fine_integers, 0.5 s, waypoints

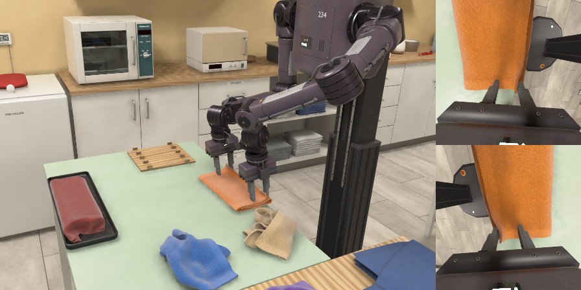R 393 -106 834, -13 0 -99, 99 -1 -13, 40. L 380 109 835, -14 0 -99, -99 0 14, 40. Base. Camera 1046 1099 1482, -43 -82 -38, -89 45 2
39261,-10603,83351,-21618,-21391,1424,4007,38043,10885,83513,21489,-21519,-1491,3962,0,0,0

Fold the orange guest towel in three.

35359,-10566,83692,-21611,-21388,1442,4007,34239,10866,83874,21492,-21517,-1502,3962,-4,-3,0
